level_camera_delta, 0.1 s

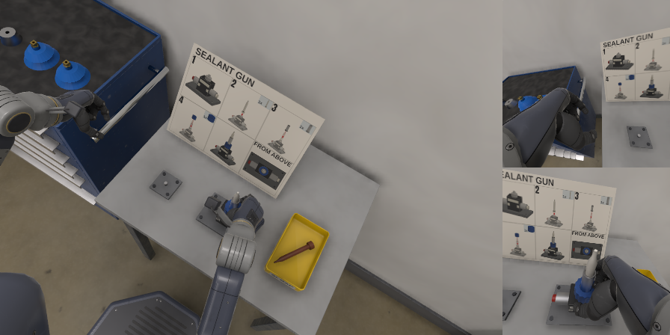R 81 842 302, -32 88 34, 74 1 68, 36, tips 15 12 124, 14 82 125, 6 43 74, -10 40 66, -21 39 60. L -250 719 449, 35 94 -3, -10 1 -99, 21, tips 15 -22 124, 15 -73 125, 6 -43 74, -10 -40 66, -21 -39 59. Base. Camera 959, 14 88 45, 99 -15 0

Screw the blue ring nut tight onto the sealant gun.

R501501500500460501501t500500500i500500500m500500500r500500500l500500500 L500500500500500500501t500500500i500501500m500500500r500500500l501500499 B500500500
